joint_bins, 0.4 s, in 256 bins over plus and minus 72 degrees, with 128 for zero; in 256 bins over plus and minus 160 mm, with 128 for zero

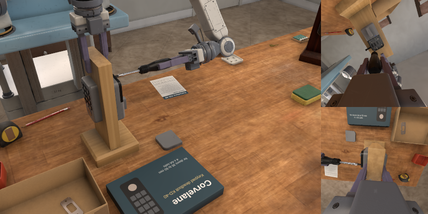R joints -24 30 87 0 62 24, 708 10 285, 0 0 -100, 1 -100 0, 35. L joints 32 68 83 61 105 1, 692 203 220, -1 -100 0, 91 -1 41, 33. Torso joints 726. Camera 1365 -194 649, -69 41 -60, 52 86 -1

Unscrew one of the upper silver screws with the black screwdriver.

128 128 128 128 128 128 80 128 127 130 128 128 217 73 128
